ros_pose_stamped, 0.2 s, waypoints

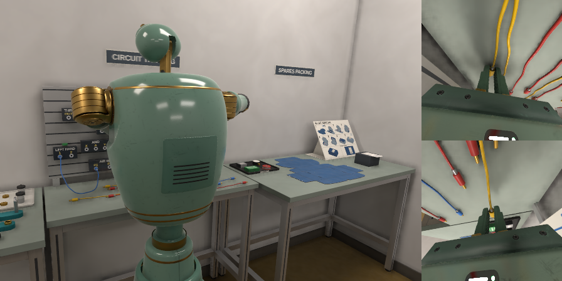R 451 -452 65, 2 -51 -86, 100 3 0, 12. L 508 -24 16, 21 47 -86, -97 24 -10, 12. Base. Camera -887 381 523, 84 -51 -20, -51 -86 5
right_pose: {position: {x: 0.4507, y: -0.4523, z: 0.0645}, orientation: {x: 0.671, y: 0.692, z: -0.184, w: 0.193}}
right_gripper: {position: 0.0119}
left_pose: {position: {x: 0.5079, y: -0.0244, z: 0.0165}, orientation: {x: -0.605, y: 0.751, z: 0.121, w: 0.236}}
left_gripper: {position: 0.0118}
base: {forward: 0.0000, left: 0.0000, turn_left: 0.000}

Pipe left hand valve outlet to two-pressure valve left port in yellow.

right_pose: {position: {x: 0.4517, y: -0.4504, z: 0.0709}, orientation: {x: 0.671, y: 0.692, z: -0.185, w: 0.193}}
right_gripper: {position: 0.0000}
left_pose: {position: {x: 0.5056, y: -0.0263, z: 0.0290}, orientation: {x: -0.605, y: 0.751, z: 0.121, w: 0.236}}
left_gripper: {position: 0.0003}
